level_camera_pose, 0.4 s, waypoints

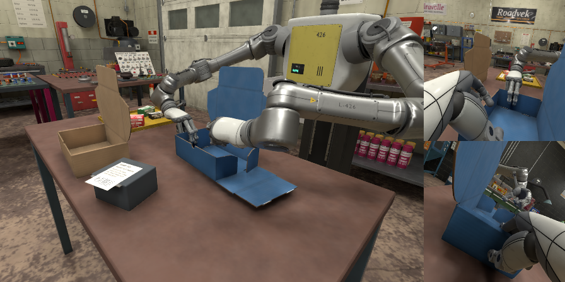R -81 351 847, 27 91 -30, 49 -40 -78, 4, tips 20 57 130, 26 77 135, 6 77 135, -12 46 60. L 44 260 651, 1 66 75, 93 27 -26, 24, tips 15 -23 122, 17 -79 123, 7 -47 80, -11 -43 71. Base. Camera 383, 0 38 93, 100 -1 0
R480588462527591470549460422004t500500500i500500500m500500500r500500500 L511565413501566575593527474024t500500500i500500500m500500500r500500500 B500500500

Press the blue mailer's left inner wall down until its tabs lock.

R480588462527592471549461422000t502517490i499491499m499491497r500500501 L509564414511584553576528441024i499499500m500501500
